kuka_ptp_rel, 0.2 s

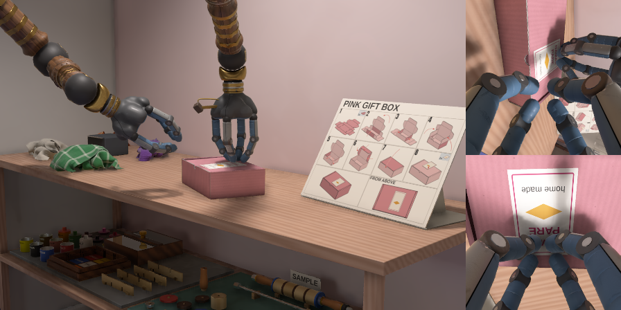R joints 25 86 -124 74 93 -55 14, 774 -175 101, 4 -1 -100, 81 58 3, 21, tips 0 -17 179, 16 0 179, 1 23 182, -24 1 183. L joints 20 50 -117 110 -15 -87 -39, 591 -133 149, 84 -17 -52, 50 62 60, 22, tips 0 21 179, 21 0 179, 0 -21 179, -21 0 179. Torso joints 493. Base. Camera -234 -1665 373, 55 82 -15, 83 -56 0

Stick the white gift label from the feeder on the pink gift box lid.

R: PTP_REL {A1 -0.08, A2 -0.78, A3 -0.13, A4 -0.64, A5 -0.41, A6 0.29, A7 -0.20}
R: GRIP(14.7)
R: SET_middle({middle_x -0.7, middle_y -3.2, middle_z -2.3})
R: SET_ring({ring_x 4.7, ring_y -0.3, ring_z -3.0})
L: PTP_REL {A1 -0.03, A2 0.00, A3 0.03, A4 -0.06, A5 0.03, A6 0.03, A7 -0.01}
L: GRIP(22.4)
